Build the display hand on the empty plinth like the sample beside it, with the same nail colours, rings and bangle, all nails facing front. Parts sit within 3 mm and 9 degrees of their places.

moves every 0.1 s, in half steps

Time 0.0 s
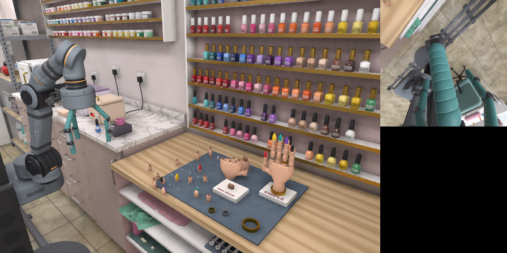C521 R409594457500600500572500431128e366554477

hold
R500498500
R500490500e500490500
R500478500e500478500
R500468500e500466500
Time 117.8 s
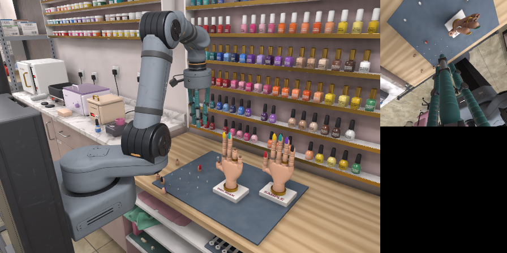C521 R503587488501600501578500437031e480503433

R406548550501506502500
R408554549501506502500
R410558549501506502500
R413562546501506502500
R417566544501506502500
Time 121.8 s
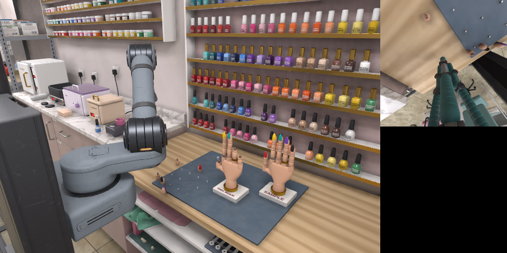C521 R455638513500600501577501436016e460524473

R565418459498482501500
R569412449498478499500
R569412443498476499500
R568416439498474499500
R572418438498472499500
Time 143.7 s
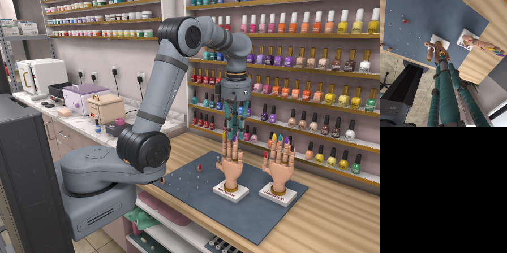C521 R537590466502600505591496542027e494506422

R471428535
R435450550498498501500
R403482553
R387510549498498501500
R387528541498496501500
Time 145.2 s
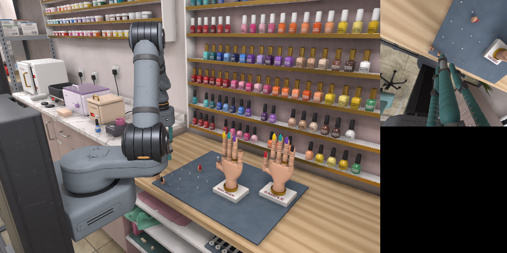C521 R470625487501600500588499548031e470509445

R483582490501498502500
R493558491
R499530496
R499510498501500502500
hold
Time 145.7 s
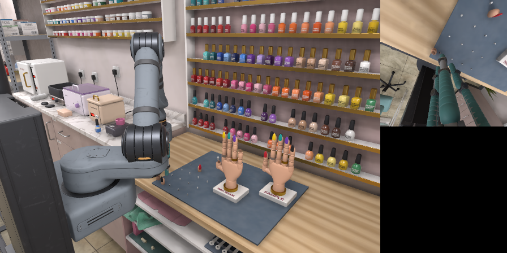C521 R467638485500600500587500549031e469515452

hold
R502530499500504500500
R501558498500506500500
R500546500e498534513
R500518500
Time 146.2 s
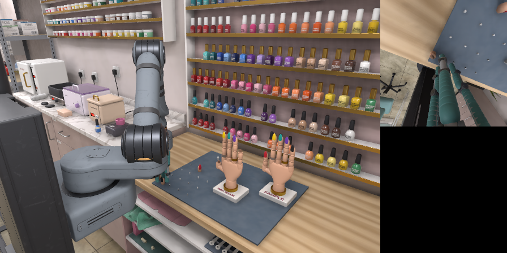C521 R467646485500600499588500547031e469521456

R499504498
R500502500500500500479
hold
hold
hold
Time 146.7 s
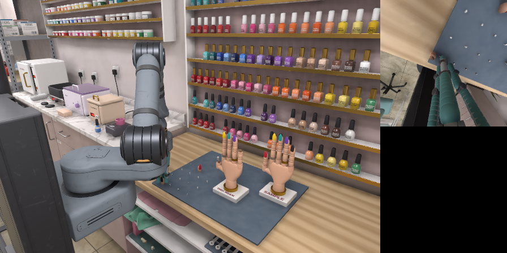C521 R468647485500600499588500547019e469522456

hold
hold
hold
R500500500500500500494
hold
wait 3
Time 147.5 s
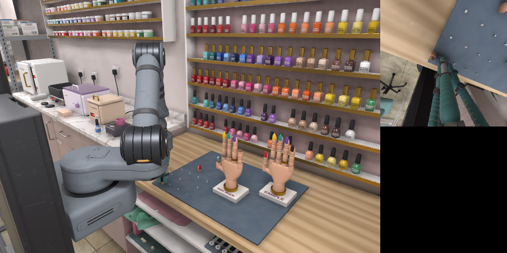C521 R468647485500600500588500547016e469522456

R506478498
R515456496500502500500
R537442485
R559434475500504500500
R571428465500506500500
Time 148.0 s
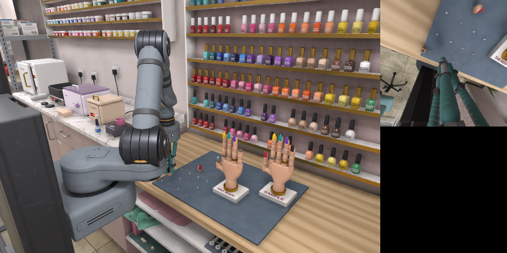C521 R477633481500600501590500544016e473514446

R576424460
R578424453498506499500
R579428448498508499500
R580432444498508499500
R582434443498508499500
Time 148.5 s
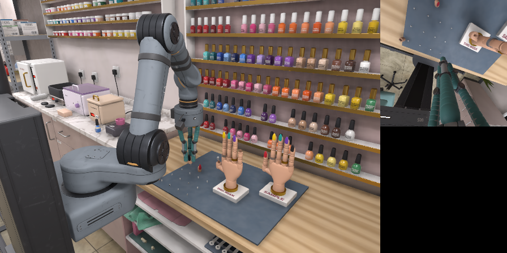C521 R499613467500600501592500539016e480504425

R584438445498508499500
R588442444498508499500
R593446448498506499500
R597450454499506498500
R603456467499508498500
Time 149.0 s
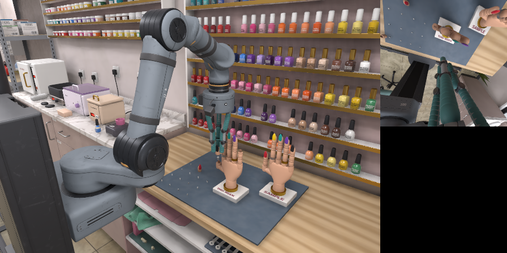C521 R524597454500600501595500533016e485503413

R608462484498508499500
R599478518
R582494545499504498500
R553504556
R527508551499502498500
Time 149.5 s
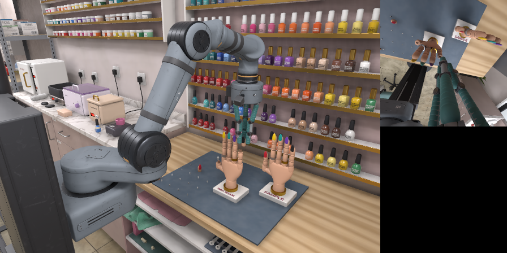C521 R544593461499600500596501529016e499509423

R511506530
R503502512
hold
R500500500
R498502499502504499500
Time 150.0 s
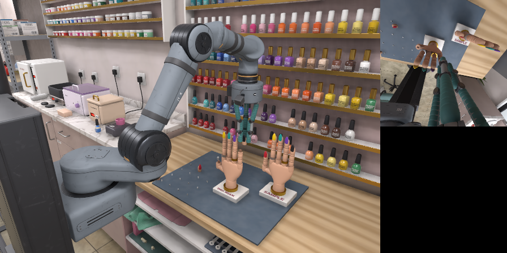C521 R545594464500600500596500528016e501511427

R488508493504520501500
R478514488506536500500e485492471
R483516490504526501500e491498477
R493514496
R499514502
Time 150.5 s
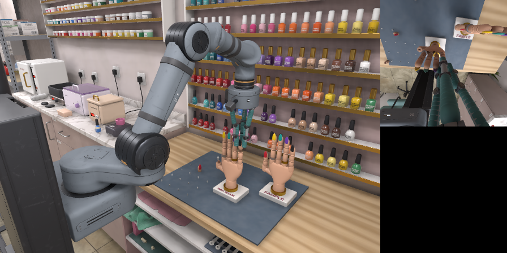C521 R542598462500600503599500510016e499509422

R501514502
R499516498500502500500
R500522500
hold
hold
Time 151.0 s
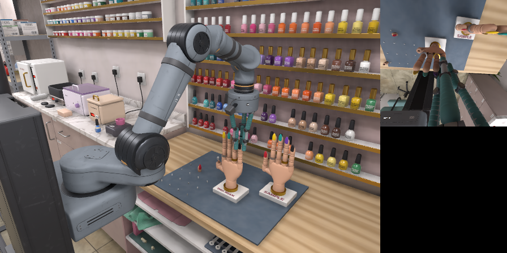C521 R542600462500600503600500509016e499510422

R500504500
hold
hold
R500504500500500500510
R500504500500500500509
hold
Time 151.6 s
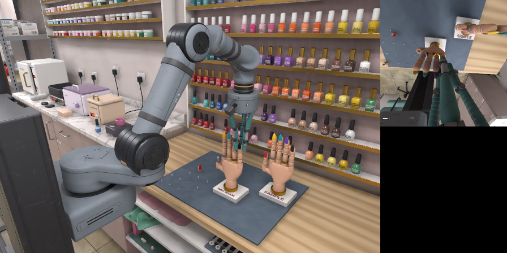C521 R542601462500600503600500509019e499510422

hold
R500494500
R500474500
R500452500500502500506
R496428495498506501500
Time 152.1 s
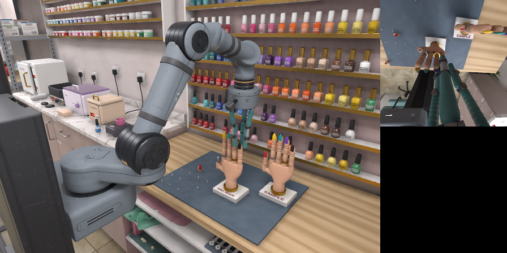C521 R542597462500600503600500509025e498509422

R485408490498512501500
R466400489500520500500
R442406494501528502500
R415440508499532502500
R395478519497534503500
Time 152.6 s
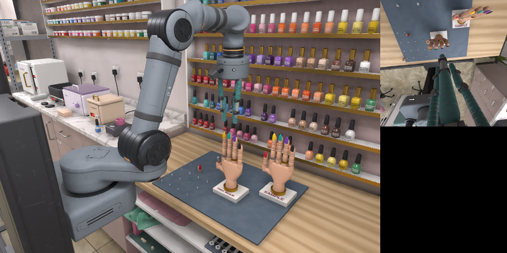C521 R529572461500600504599500488031e487502417

R387514528497538503500
R391540533499540502500
R400558535499540502500
R406566535499542502500
R411574538501544502500
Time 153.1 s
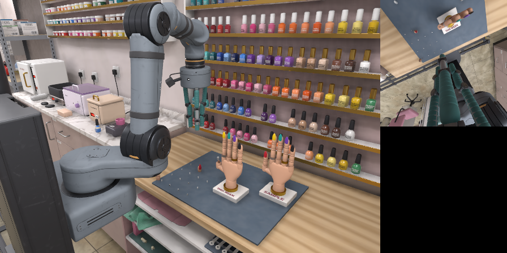C521 R500583470500600501588500452031e475499416

R415578539501544502500
R419582538501544502500e498506542
R424586538501542502500
R429588537501542502500
R432590540502540501500
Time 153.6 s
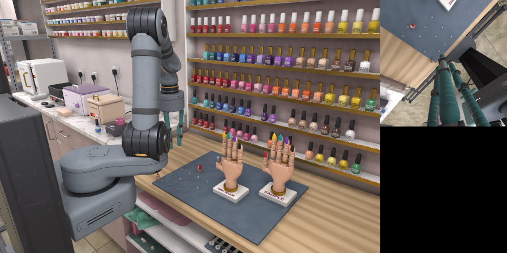C521 R481604478501600500564499423031e472501431

R435596541502536501500
R441598540502532501500
R451594539502528501500
R460588536502524501500
R473572530502518501500
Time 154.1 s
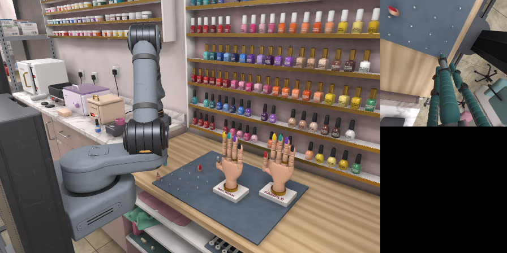C521 R464633490501600499535499406031e466511456

R484552523502510501500
R493528512502504501500
hold
hold
hold
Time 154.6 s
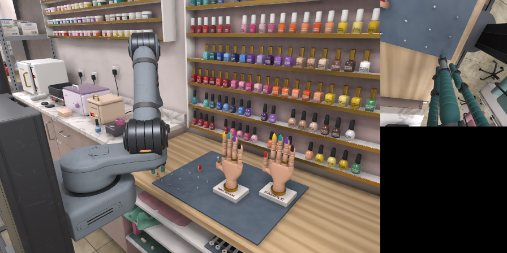C521 R462640493500600500531500405031e465516462

R501526502
R501548504
R501538502500498500500
R500516500
R500504500
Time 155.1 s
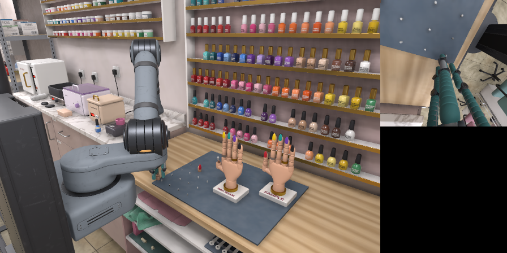C521 R462647493500600500532500405031e464520467

R500502500500500500479
hold
hold
hold
hold
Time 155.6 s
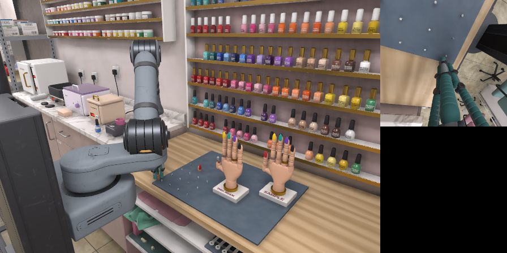C521 R462647493500600500532500405016e464521467

hold
R500500500500500500494
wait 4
R502478499
R508454500500498500500
R524436495500494500500
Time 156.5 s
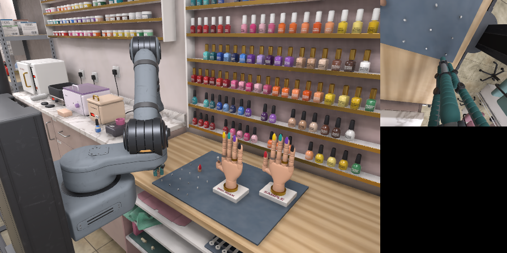C521 R463642493500600500532500405016e465517464

R540426493500490500500
R559422489498484501500
R575424487498480501500
R587434484498478499500
R595444483499476498500
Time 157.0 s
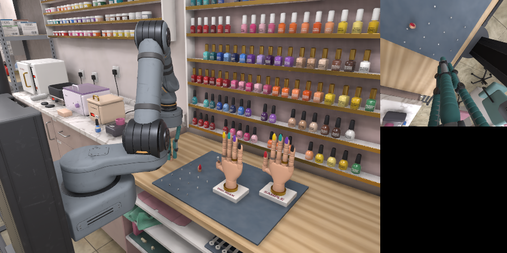C521 R479622490499600500547501412016e474507448

R601456484499476498500
R605464482498476499500
R607472482498476499500
R607480482499478498500
R601490482499480498500
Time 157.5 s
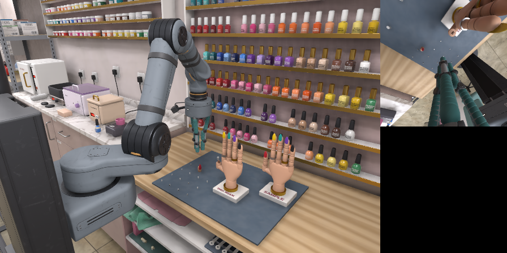C521 R508612486499600500565500424016e486507441

R593498484499484498500
R574506489501490498500
R552510492501494498500
R527508494499496498500
hold
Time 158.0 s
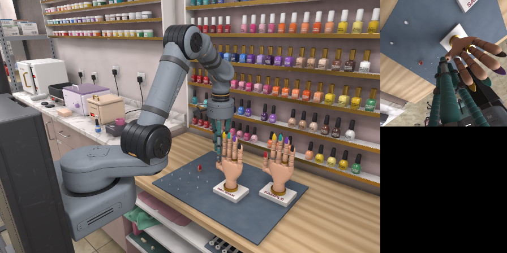C521 R526614482500600500572500431016e495511441

hold
hold
hold
hold
R494508485501496502500
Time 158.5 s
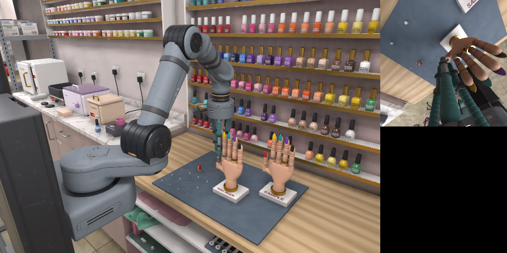C521 R526614482500600500573500431016e495511441

R490514472501492502500
R491516477501492502500
R496514493e505508495
R501514502
R500514500
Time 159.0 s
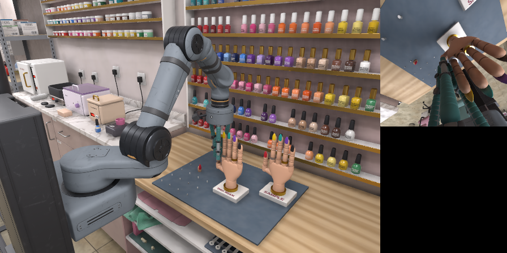C521 R524618479499600500576501435016e495512439

R500514500
R500514500
R500510500
hold
hold
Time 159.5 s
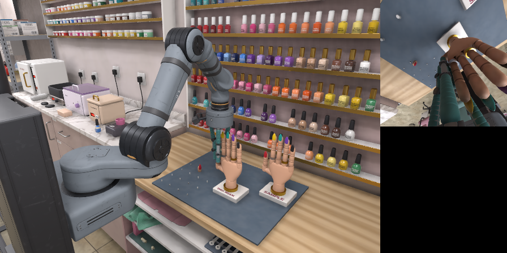C521 R524620479499600500575501434016e496513440

hold
hold
hold
R500500500500500500510
R500500500500500500509
hold
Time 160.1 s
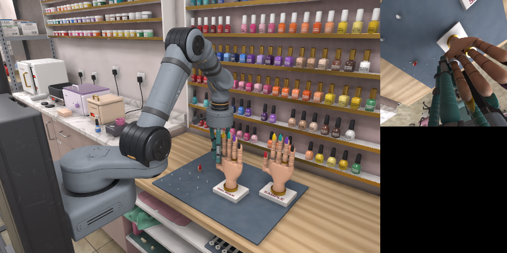C521 R524620479499600500575501434023e496513440

hold
R500498500
R500480500
R497460505500498500506
R486456525500486500500
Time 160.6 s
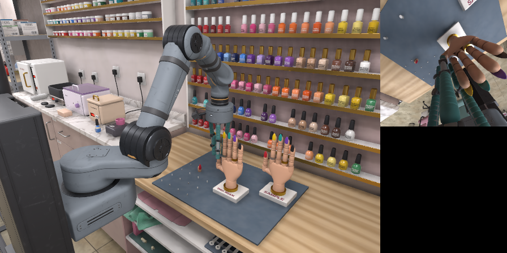C521 R524615479499600500577501436027e495511438

R471466550500470500500
R458500570500454500500
R451534583500440500500
R453558582499432498500
R456568573501430498500
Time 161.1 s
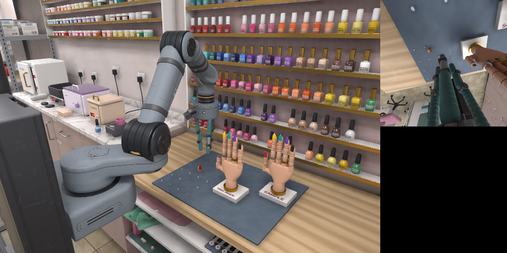C521 R512621499500600499599500483031e491515452

R465574560502436499500
R473576545502448499500
R483566530502464499500
R488550518502478499500
R496526507502490499500
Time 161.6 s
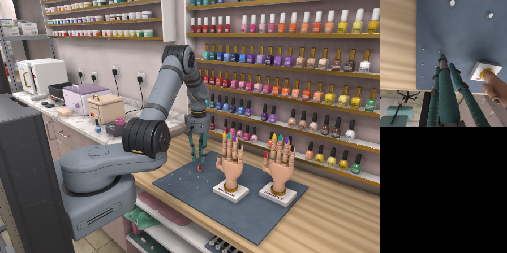C521 R506638509500600499598500521031e490525466

hold
hold
hold
hold
R500534500501484502500
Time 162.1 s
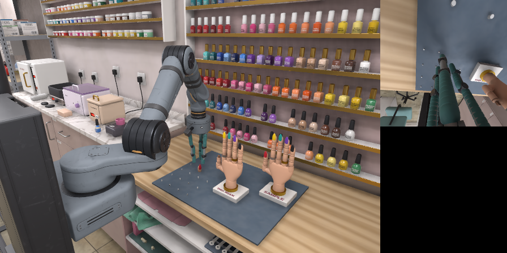C521 R506639509500600500597500522031e490526466

R500562500501472502500
R502548501500480500500
R501520502
hold
R499500498500500500479
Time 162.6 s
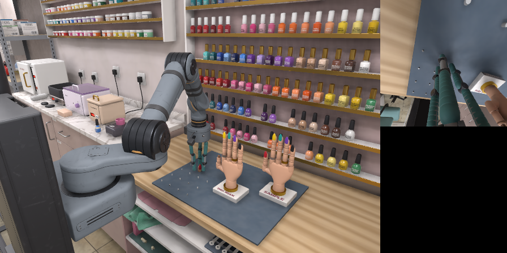C521 R506647509500600500594500534031e491532470

hold
hold
hold
hold
hold
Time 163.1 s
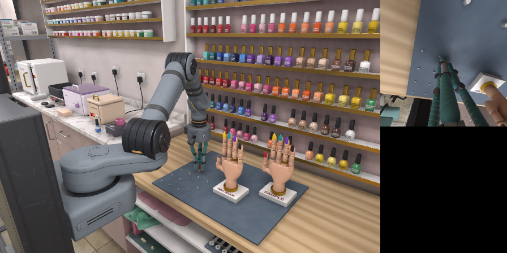C521 R506647509500600500594500534016e492532470

hold
R500500500500500500494
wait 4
R500478500500502500500
R501452498500508500500
R507428490500526500500
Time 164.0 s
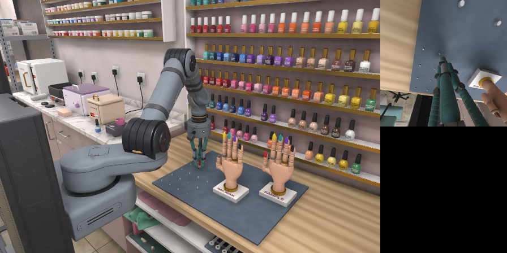C521 R506640508500600500596500529016e491528468

R513414480500542500500e496456455
R522406469498560501500
R530402458498572501500
R537408448498580501500
R545420437498580501500
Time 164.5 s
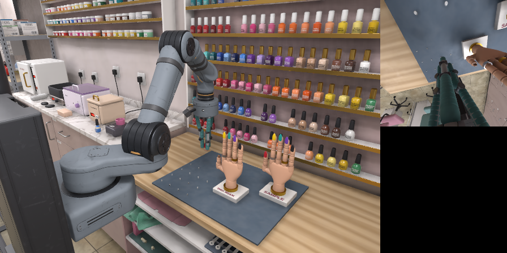C521 R514615498500600501594500467016e490515452

R549438432498570501500
R551458429498558501500
R543484440498542501500
R531502456500526500500
R517506479
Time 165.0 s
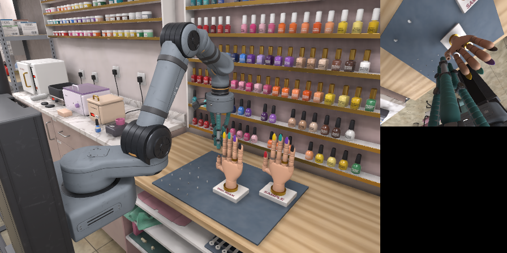C521 R525608482500600501573501431016e493509439

hold
R500500500498500499500
hold
R500500500500500500500
hold
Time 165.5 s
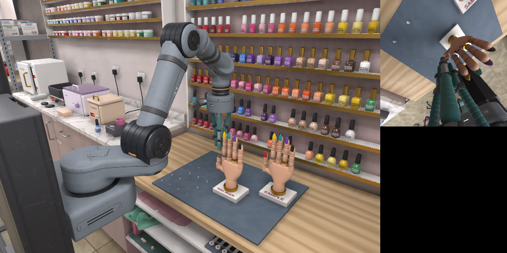C521 R525608482500600500572500431016e493510439

R499500496500498500500
R496508485504486499500
R493514475506476498500
R495514481504482499500
R498514492
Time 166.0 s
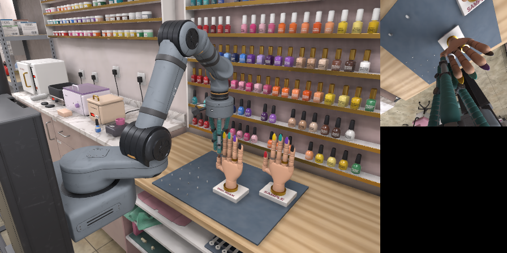C521 R524611478501600503580501441016e492508435

R498516501
R499514502500500500500
R500514500502498499500
R502514499
R500510500500498500500
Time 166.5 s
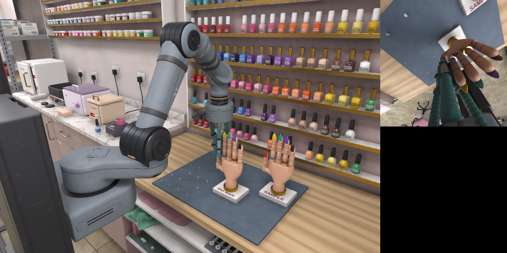C521 R524615478501600503581501442016e493509436

hold
hold
hold
hold
R502500499500500500510
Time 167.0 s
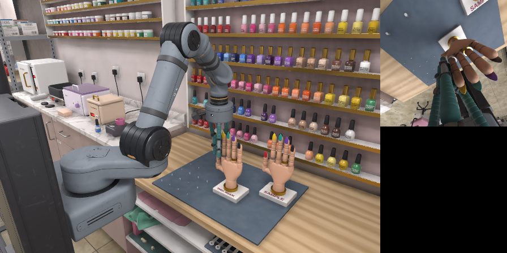C521 R524615478501600503581501442016e493509436

R502500499500500500509
hold
hold
hold
hold
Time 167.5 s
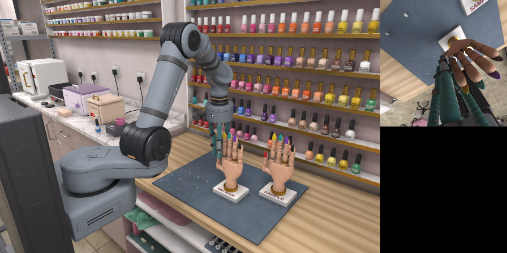C521 R524615478501600503581501442025e494509436

R500490500
R500468500
R498442499500496500540
R493420498498488501540
R490402494498480501540
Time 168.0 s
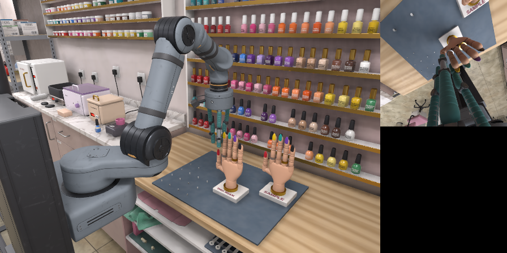C521 R524603478501600503584501446030e490506432

R489392491498468501540
R488388480496458501540
R491388469496454499540
R498404455496456501540
R511436437496462501535
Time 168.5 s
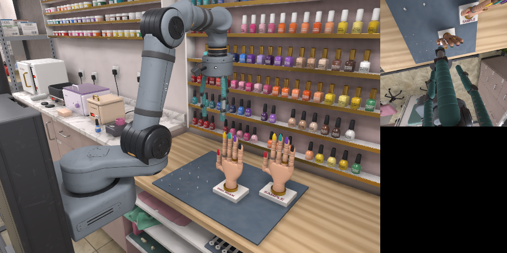C521 R522571470500600502599500483078e483501424

R524470433496470501500
R533498447496480501500
R531510468496488501500
R515508487
hold
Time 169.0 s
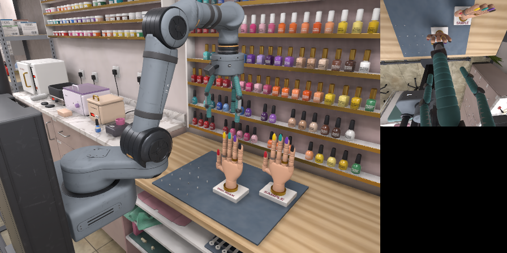C521 R528571460500600500600500497099e485501419

hold
R500500500
hold
hold
hold
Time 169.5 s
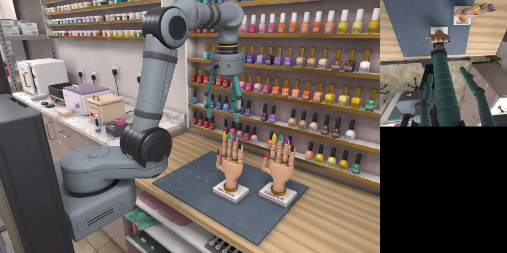C521 R528571460500600500600500497099e485501419

hold
hold
hold
hold
hold
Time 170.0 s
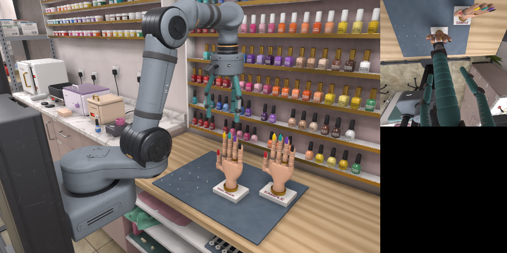C521 R528571460500600500600500497099e485501419

done
